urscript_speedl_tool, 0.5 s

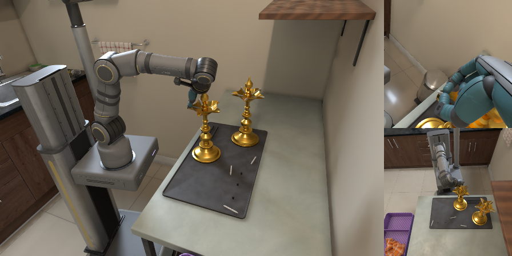R -36 424 814, -33 94 2, 10 2 99, 0, tips 15 31 91, 16 44 92, 6 38 53. Base. Camera 660, -3 54 84, 100 6 0

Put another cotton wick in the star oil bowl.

speedl(in_tool([0.000, 0.000, 0.000, 0.00, 0.00, 0.00]), a=5)
rq_move(200)
set_thumb([-0.002, -0.026, 0.000])
set_index([-0.004, 0.033, -0.002])
set_middle([0.000, -0.004, 0.013])
set_base([0.000, 0.000, 0.000])
